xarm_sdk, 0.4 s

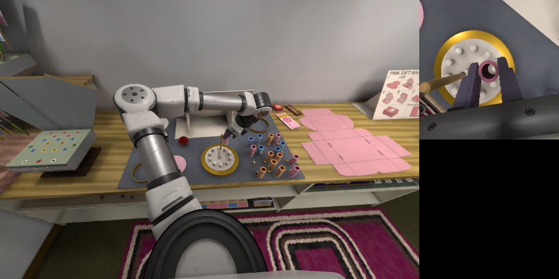R 690 -106 152, 27 38 -88, 82 -58 0, 23. Base. Head -3 48. Camera 248 -4 614, 67 -4 -74, -5 -100 0
arm.set_servo_cartesian([690.4, -105.5, 151.6, 179.9, -27.9, 54.7])
arm.set_gripper_position(177)
base.move(0.0, 0.0, 0.0)
head.move(-3.0, 48.0)

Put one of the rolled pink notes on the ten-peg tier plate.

arm.set_servo_cartesian([691.1, -106.1, 105.1, 179.8, -27.9, 54.6])
arm.set_gripper_position(156)
